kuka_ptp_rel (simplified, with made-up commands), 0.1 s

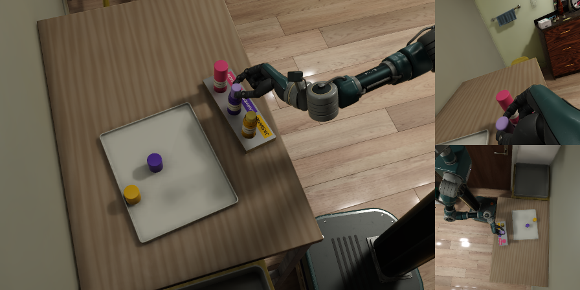R joints -22 24 -8 113 -46 -63 153, 437 -342 941, 86 -7 -50, -9 -100 -1, 10, tips 16 30 124, 16 64 125, 7 45 63, -10 43 56, -22 42 51. Torso joints 861. Camera 614 297 1896, -9 -45 -89, -99 16 2

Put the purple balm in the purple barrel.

PTP_REL {A1 0.14, A2 -0.39, A3 -0.20, A4 -1.24, A5 -0.81, A6 0.71, A7 0.89}
GRIP(0.0)
